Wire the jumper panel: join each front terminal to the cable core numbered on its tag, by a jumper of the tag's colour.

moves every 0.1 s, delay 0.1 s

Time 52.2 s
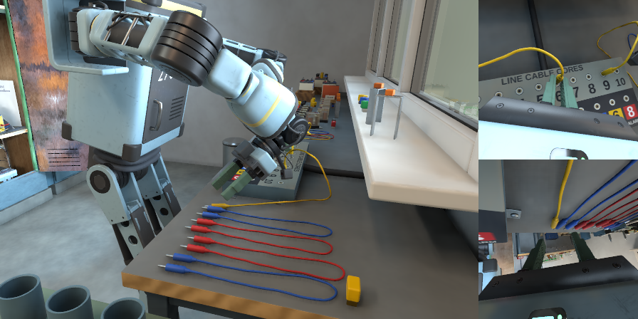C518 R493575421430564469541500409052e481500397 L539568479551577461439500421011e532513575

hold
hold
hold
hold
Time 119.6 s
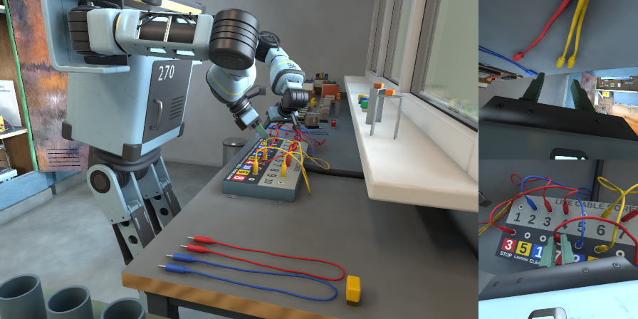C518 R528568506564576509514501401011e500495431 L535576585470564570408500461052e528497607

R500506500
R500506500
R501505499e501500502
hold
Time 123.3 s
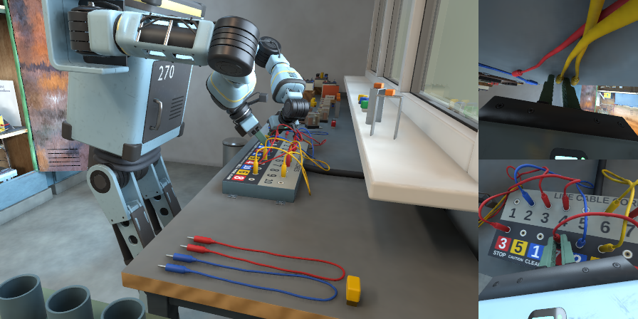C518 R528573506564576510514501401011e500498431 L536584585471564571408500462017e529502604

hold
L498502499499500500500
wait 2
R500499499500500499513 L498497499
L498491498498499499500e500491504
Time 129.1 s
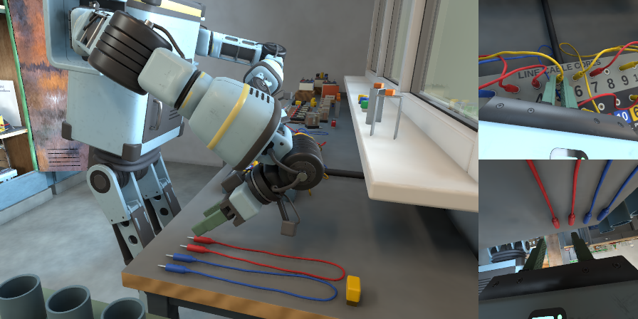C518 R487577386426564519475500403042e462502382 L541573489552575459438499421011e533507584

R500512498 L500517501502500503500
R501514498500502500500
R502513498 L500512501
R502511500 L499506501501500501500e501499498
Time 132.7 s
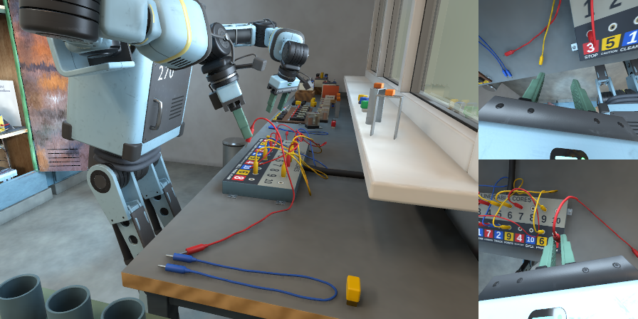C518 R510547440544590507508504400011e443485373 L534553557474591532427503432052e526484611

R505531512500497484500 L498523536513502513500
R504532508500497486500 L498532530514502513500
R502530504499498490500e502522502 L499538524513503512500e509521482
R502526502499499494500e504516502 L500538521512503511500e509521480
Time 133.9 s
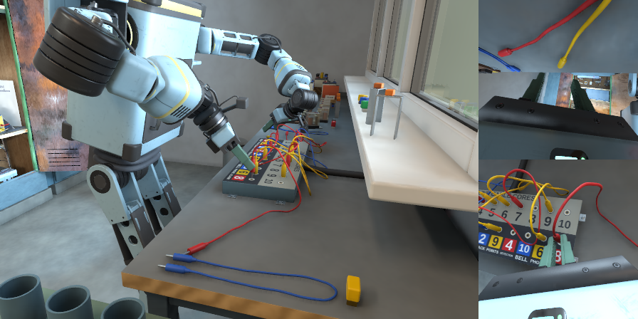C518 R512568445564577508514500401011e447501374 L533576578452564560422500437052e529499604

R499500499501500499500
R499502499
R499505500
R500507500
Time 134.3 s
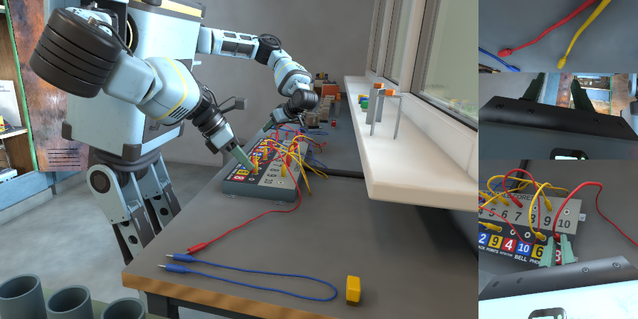C518 R512569445564576509514500401011e445502374 L533576578452564560422500437052e529499604

R500507500
R500504500
R500503500
L500500500
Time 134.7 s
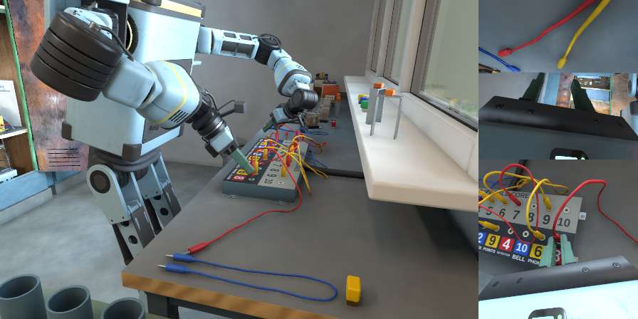C518 R512570445565576509514500401011e445503374 L533576578452564560422500437052e529499604

hold
hold
R500508500 L501503500500501500467
R500513500500500502500 L501506500
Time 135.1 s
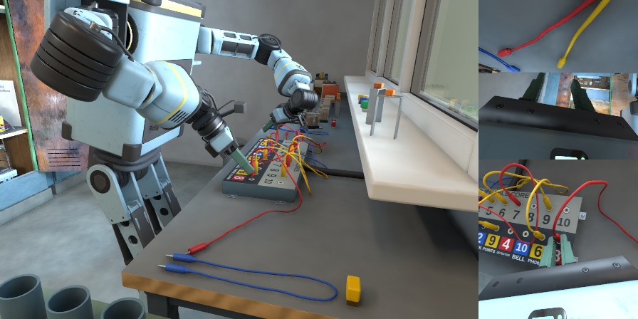C518 R512570445565576509514500401011e445503374 L533576578452564560422500437052e529499604

R500515500 L501509500500502500500
R499515500501500503500 L501511500
R499513500 L501513499500501500500
R499510500500500503500 L501513499
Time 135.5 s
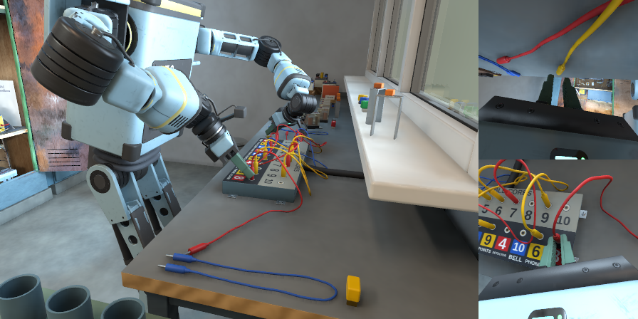C518 R512573445565576509514500401011e446505374 L533581578453564561421500439019e529501602

R499505500500500502500 L501511500
R500499500500500501500 L502507500
R500498500 L501503500
hold
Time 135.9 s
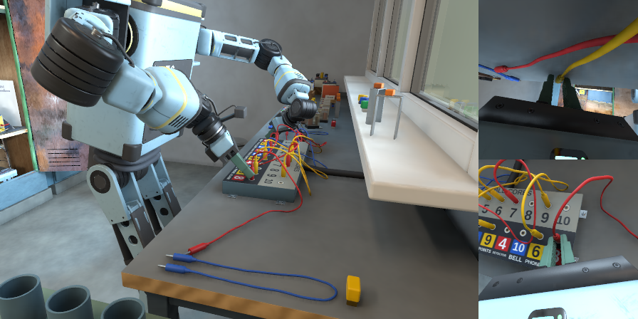C518 R512573445565576509514500401011e445505374 L533584578453564561421500439019e530504601

hold
L501502500499501500481
hold
L499502499499500500500
hold
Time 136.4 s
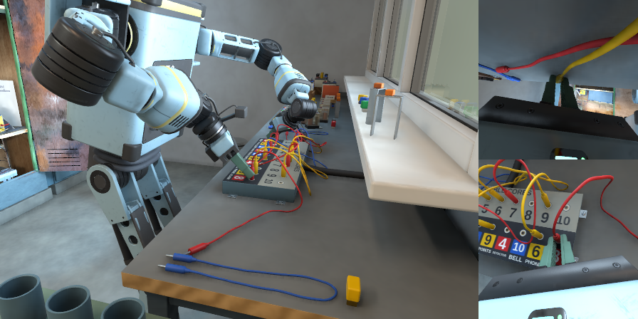C518 R512573445564576509514500401011e446505374 L533584578454564561420500440011e530504601

hold
hold
R500498500500500499513 L499497498499500499500
L499491498498500498500
L501480497495499496500
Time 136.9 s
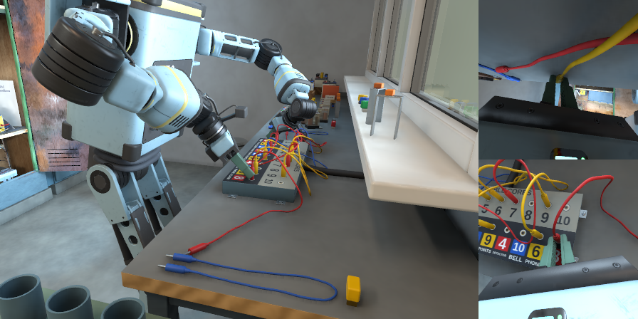C518 R512572445565576509514500401022e445504374 L533584578455565561420501440011e529503602

R498501500500500501500 L502472494493498494500e495477518
R497499500500500503500 L502466491490498491500e493473522
R497497499500500506500e505490500 L502464490488498489500
R494494498499500510500 L503463490487498488500
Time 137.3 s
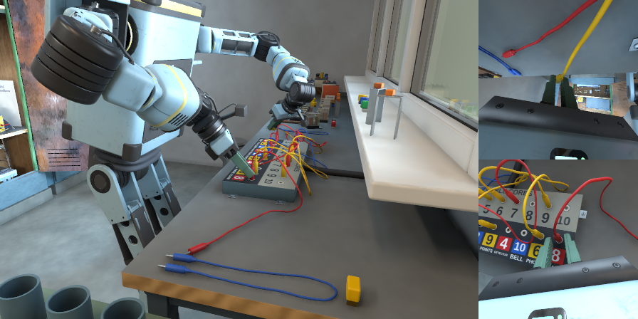C518 R512572445563577509514501401024e445504374 L534573575460575553421502438011e527495609

R492489498497500514500 L504463489488497488500
R491485497496499516500 L504465487488497488500
R492481496496498517500 L505468484487498488500
R493474493495497517500 L508475478487498488500
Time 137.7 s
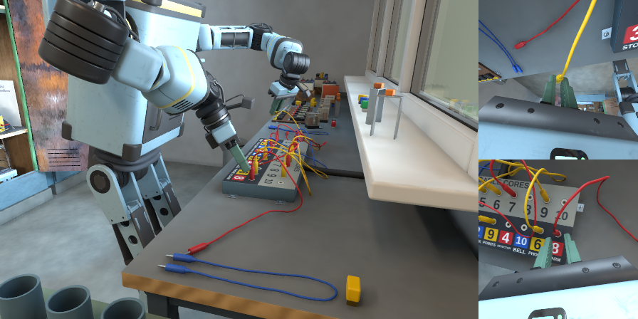C518 R509567444548587507514500401024e449496374 L536557570474589536424504435011e521486620

R493468489494496517500e506468503 L510483472487497487500
R493467485493494516500e503469504 L512489466487497487500
R494470482493494516528 L513492463487498487500
R492480476493494516500 L514493462487498487500
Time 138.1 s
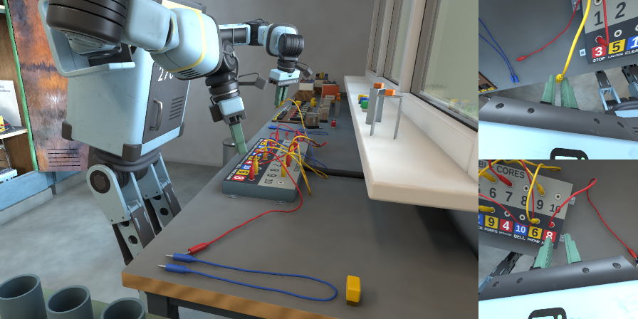C518 R506555439526597501521495402024e451483376 L540548559491598517428505431011e519483622

R489491469493494516500 L513494462487498487500e505497492
R487499463493494516500 L510494463487498487500e504497493
R487503460493493516500 L505494464487498487500e504499493
R487505460493493516500 L495495468487498487500
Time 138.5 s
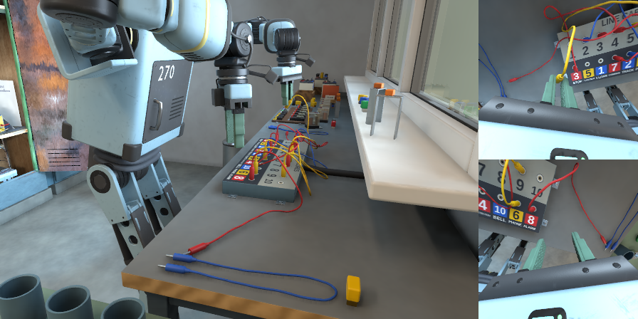C518 R501549427503600492531492405052e449479375 L545546542510599498431505428011e521481619

R487506460493494516500 L484499473487498488500
R488504460493494515500e498499500 L478504478487498487500
R487505460493494515500 L477512483487497487500
R487504460492494515500 L482522488488497488500
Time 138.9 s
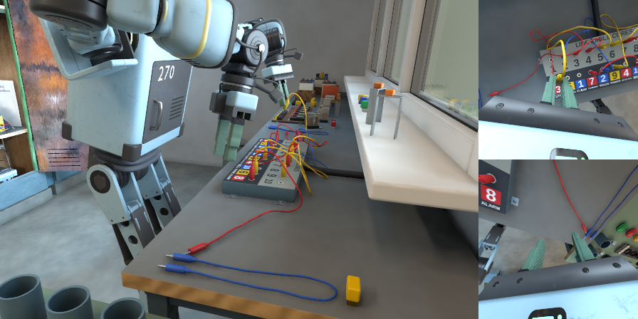C518 R496552409482597482543491410052e446480374 L539545530529594480434504425011e522483618

R487506461492494516500 L487531491488498489500
R490511464493493516500 L492533493489499489500
R491517469493493515500 L494532495491499490500
R492526474492494515500e521508507 L496530497494499493500
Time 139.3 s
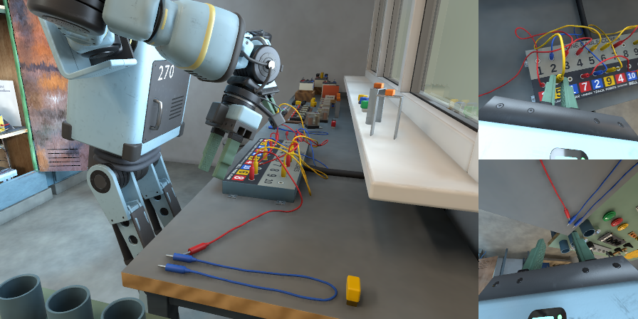C518 R491555392462587469553493415052e447482374 L533556525545582465437501422011e521495620

R493532478492494515500 L498526499496500496500e498519499
R494534481493493515500 L500519500
R495532484494494513500 L501511500
R496525488495496510500 L500506500
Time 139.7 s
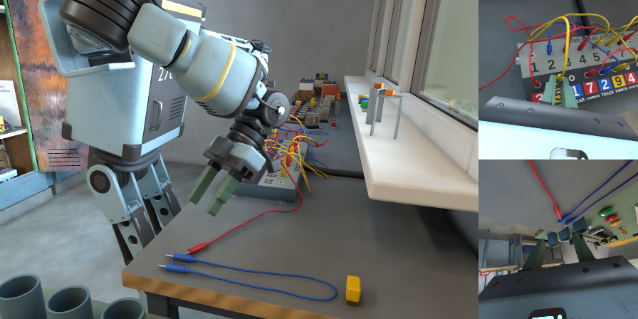C518 R487568382448573456562497422052e457487378 L532567525551576460438500422011e520504620

R498516492497497506500
R499507496498498503500
R499503499
hold
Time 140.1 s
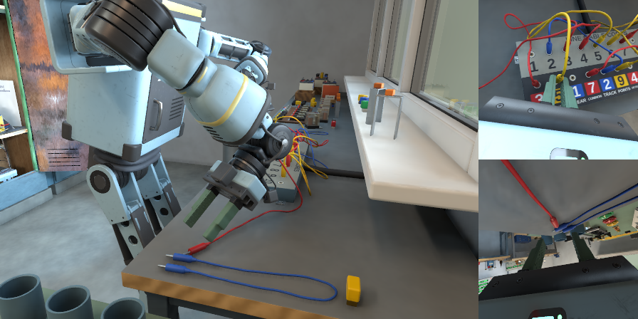C518 R486576378442564450566500425052e463492381 L532569525550577460438500422011e520505620

hold
L501500500499500500500
L502501501498500500500
L502503501498500500500
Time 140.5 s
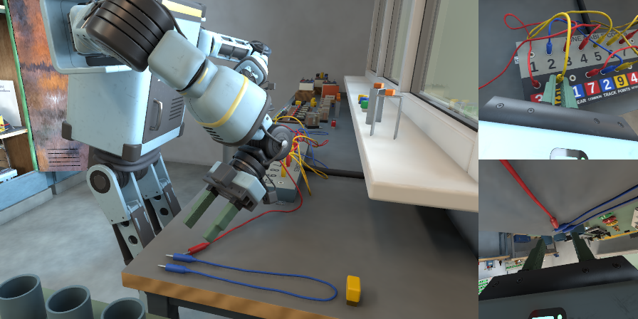C518 R486576378442564449566500425052e463492381 L532569525550576459438499422011e520505620

L501506501
L500507500499500500500
L500507500
hold
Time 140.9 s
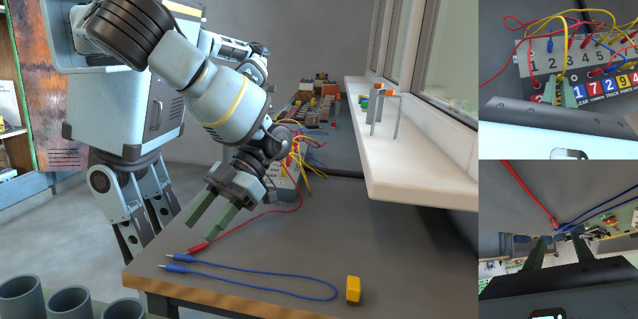C518 R486576378442564449566500425052e463492381 L532571525550575458438498422011e519507621

hold
hold
R500503500500500500467 L500507500501499501500
R500506500 L500512500
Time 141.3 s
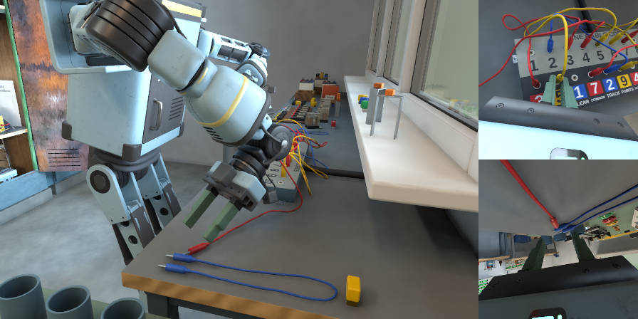C518 R486576378442564449566500425051e463493381 L532572525550575458438497421011e519508621

R500509500500499500500 L500514500501500502500
R500512500 L500514501
R500513500501499500500 L500512501502500502500
R501513500 L500511501
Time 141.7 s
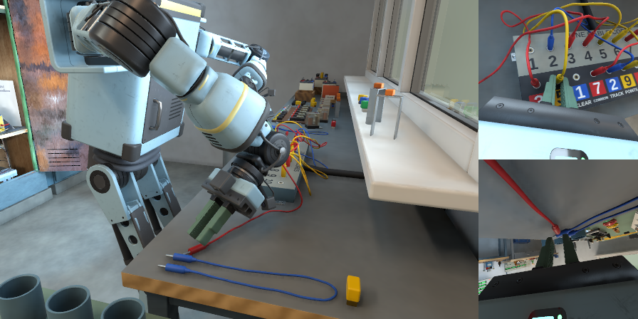C518 R486580378443564449567500425019e464495382 L532574525551575458438497421011e519509621

R502511499 L500505501501500502500
R502507499 L500500500500500501500
R501503500 L500499500
hold
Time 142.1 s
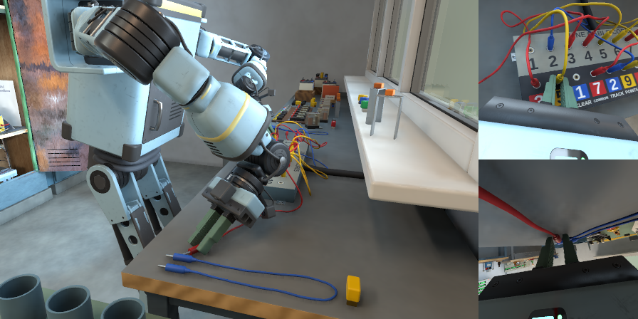C518 R486584378442564449567500425018e465497383 L532574525551575458438497421011e519509621

hold
R500502500500500500481
hold
hold
hold
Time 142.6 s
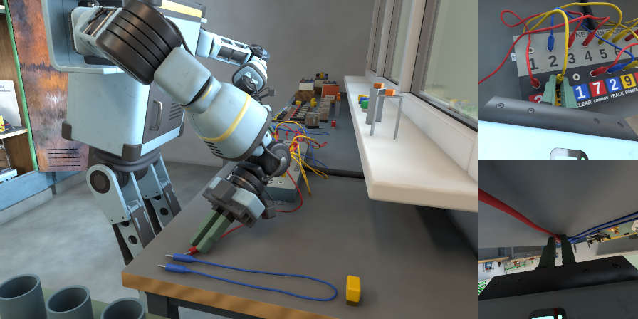C518 R486584378442563448567500425011e465498383 L532574525550575458438497421011e519509621

hold
hold
R500497501501500499500e499494499 L500499500500500500513
R500491502502500498500
